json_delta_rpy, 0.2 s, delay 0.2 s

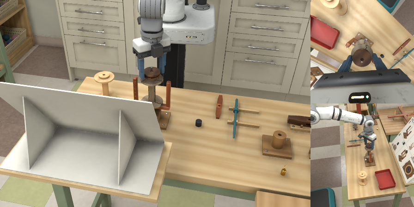R 700 1 206, 0 -1 -100, -57 82 -1, 63. Camera 1668 135 830, -79 -10 -61, -12 99 0

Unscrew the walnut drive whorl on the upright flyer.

{"arm": {"position": {"x": 0.4, "y": -0.2, "z": 0.0}, "rotation": {"roll": 0.0, "pitch": 0.0, "yaw": -0.2}, "grip": 0.20}}
